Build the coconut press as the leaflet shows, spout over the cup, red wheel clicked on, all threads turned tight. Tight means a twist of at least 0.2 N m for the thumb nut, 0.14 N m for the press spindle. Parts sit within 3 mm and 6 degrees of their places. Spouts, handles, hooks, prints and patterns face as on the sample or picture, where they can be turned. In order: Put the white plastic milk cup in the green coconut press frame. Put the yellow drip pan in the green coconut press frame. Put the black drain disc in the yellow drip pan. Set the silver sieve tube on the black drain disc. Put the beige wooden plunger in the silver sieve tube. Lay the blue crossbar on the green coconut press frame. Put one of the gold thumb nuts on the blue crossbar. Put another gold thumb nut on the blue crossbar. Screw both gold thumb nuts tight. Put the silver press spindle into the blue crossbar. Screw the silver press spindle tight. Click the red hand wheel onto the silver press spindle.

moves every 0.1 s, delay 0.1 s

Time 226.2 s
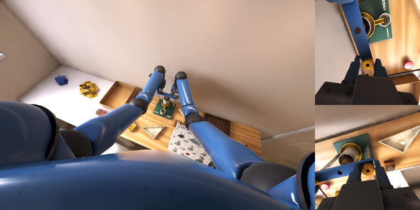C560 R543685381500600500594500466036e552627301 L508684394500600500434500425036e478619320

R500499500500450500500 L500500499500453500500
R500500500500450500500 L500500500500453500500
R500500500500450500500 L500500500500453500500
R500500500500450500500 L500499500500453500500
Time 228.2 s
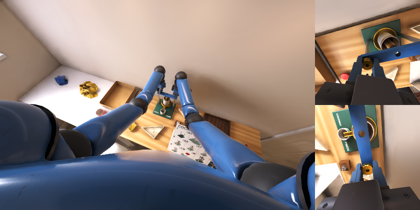C560 R543684381500600500543500590026e552626301 L507684394500600500562500422026e478619320

R499500500500550500500 L500499500500547500500
R499500501500550500500 L500500500500547500500
R499500501500550500500 L500500500500547500500
R500500501500550500500 L500500500500547500500
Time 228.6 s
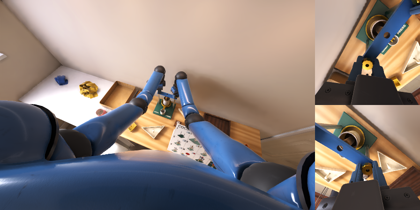C560 R543685381500600500594500535026e552627302 L508685394500600500494500400026e478619320

R500500501500551500500 L500500500500548500500
R500500501500550500500 L500500500500547500500
R500500501500550500500 L500500500500547500500
R500500501500550500500 L500500500500548500500
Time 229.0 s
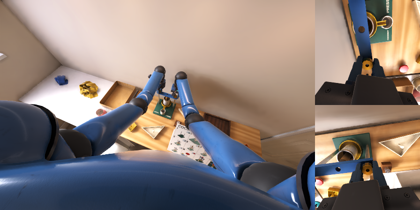C560 R543685381500600500591500459026e553627301 L508685394500600500429500429026e479619320

R500500501500547500510 L500500500500544500510
R500500501500529500509 L500500500500527500509
R500500501500506500500 L500500500500505500500
R500500501500480500500 L500500500500480500500
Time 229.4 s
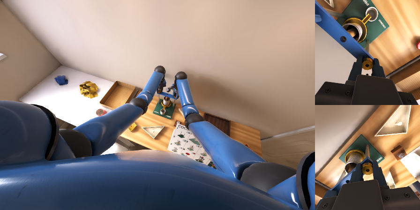C560 R543685381500600500558500418027e553627301 L508685394500600500404500473027e479619320

R500500500500459500500 L500499500500461500500
R500500499500451500500 L500499500500453500500
R500500499500450500500 L500500500500451500500
R500499499500450500500 L500500500500451500500
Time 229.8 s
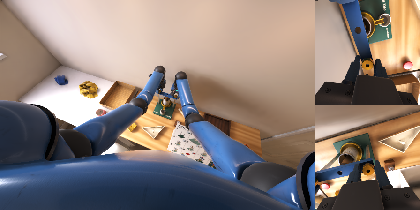C560 R543685381500600500594500465035e552627301 L508685394500600500435500424035e478619320

R500499500500450500500 L500499500500452500500
R500500500500450500500 L500499499500452500500
R500500500501450500500 L500500499500452500500
R500499499501450500500 L500500500500452500500
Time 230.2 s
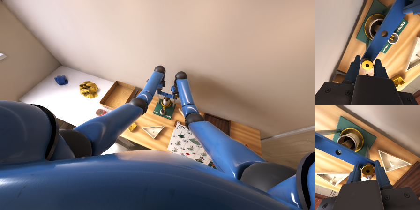C560 R543685381499600500591501541035e553626301 L508685394500600500504500400035e478619320

R500499499500450500500 L500499500500451500500
R500500500500450499500 L500499500500451500500
R500500500500450499500 L500500500500452500500
R500500500500450500500 L500500500500452500500
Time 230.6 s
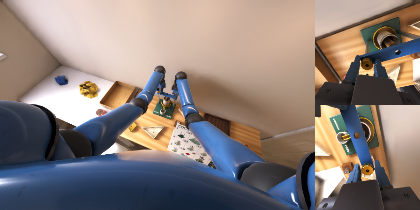C560 R543685381500600500537500593035e552627301 L508685394500600500571500430035e478619320

R500499500500450500500 L499500499500452500500
R500499499500450500500 L500499499500451500500
R500500499500454500479 L500499500500455500479
R500500500500472500500 L500499500500472500500
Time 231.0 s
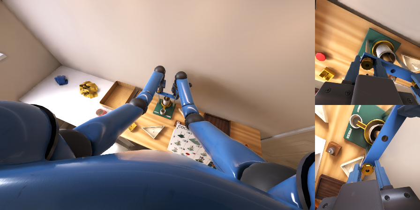C560 R543685381500600500462500593035e552626301 L508684394500600500600500496035e478619320

R500499500500490500500
hold
L500500500500500500500
hold
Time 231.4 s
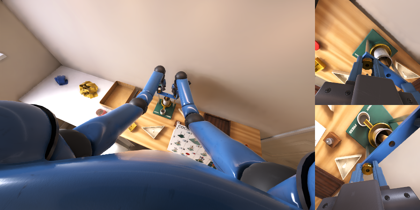C560 R543685381500600500447500585026e552626302 L508684394500600500599500513026e478619320

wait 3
R500500500500521500500 L500500500500518500500
R500500500500543500500 L500500500500536500500
R500500500500550500500 L500500500500541500500
R500500500500550500500 L500500500500542500500
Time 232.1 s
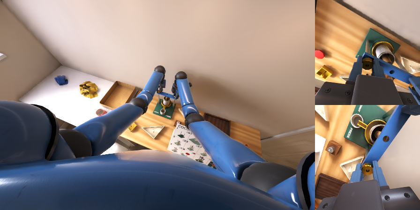C560 R543685381500600500477500597026e552626302 L508684394500600500599500485026e478619320

R500500500500550500500 L500500500500542500500
R500500500500550500500 L500500500500542500500
R500500500500551500500 L500500500500542500500
R500500500500551500500 L500500500500542500500
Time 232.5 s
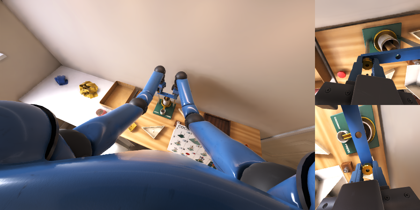C560 R543685381500600500551500586026e553626301 L508684394500600500570500429026e478619320

R500500500500550500500 L500500500500541500500
R500500500500550500500 L500500500500542500500
R500500500500550500500 L500500500500542500500
R500500500500550500500 L500500500500541500500
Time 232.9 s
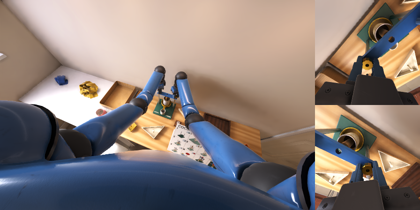C560 R543685381500600500597500525026e553627301 L508684394500600500513500401026e478619320

R500500500500550500500 L500500500500542500500
R500500500500550500500 L500501500500542500500
R500500500500550500500 L500501500500542500500
R500500500500547500500 L500500500500539500500
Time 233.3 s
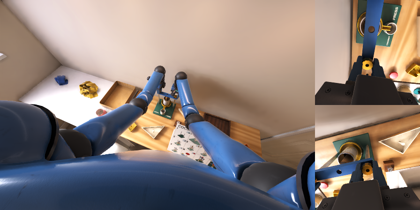C560 R543685381500600500587500451026e553627301 L508685394500600500451500413026e478619320

R500500500500529500500 L500500500500525500500
R500500500500510500500
hold
hold
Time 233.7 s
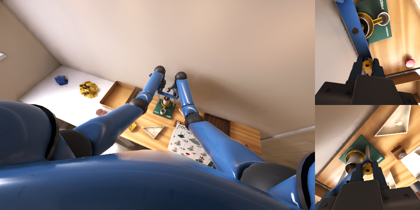C560 R543685381500600500557500418026e553627301 L508685394500600500423500436026e478619320

hold
L500501500
hold
hold
R500500500500500500510
R500500500500500500509
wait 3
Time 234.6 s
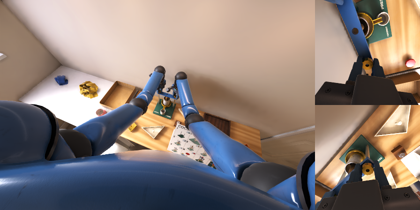C560 R543685381500600500556500417036e553627301 L508685394500600500423500436025e478619320

hold
R500500500500488500500
R500500500500466500500
R500500500500451500500
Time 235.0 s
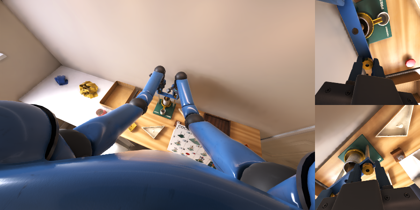C560 R543685381500600500568500427035e553627301 L508685394500600500423500436025e478619320

R500500501500447500500
R500500501500446500500
R500499500500446500500
R500500499500446500500
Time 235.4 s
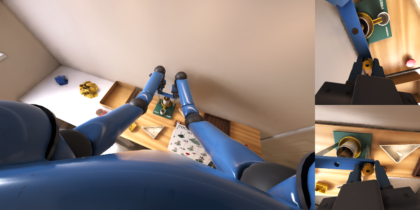C560 R543685381500600500600500500035e553627301 L508685394500600500423500436025e478619320

R500500500500446500500
R500500500500459500500
R500500500500481500500
R500500500500495499500
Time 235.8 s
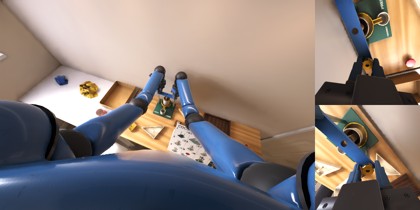C560 R543685381499600500578501562035e553626301 L508685394500600500423500436025e478619320

hold
R500500500500500500479
R500500500
hold
hold
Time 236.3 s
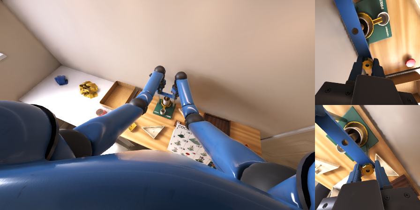C560 R543685381500600500577500564035e553627301 L508685394500600500423500436025e478619320

hold
hold
R500500500500513500500
R500500500500534500500
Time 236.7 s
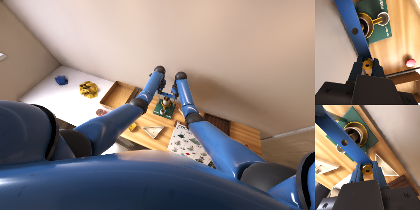C560 R543685381500600500577500564026e552626301 L508685394500600500423500436025e478619320

R500500500500536500500
R500500500500519500500
hold
hold
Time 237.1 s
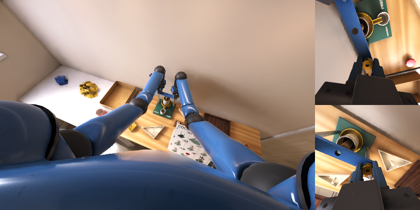C560 R543685381500600500596500528026e552626301 L508685394500600500423500436025e478619320

R500500500500522500500
R500500500500545500500
R500499500500553500500
R500499500500550500500
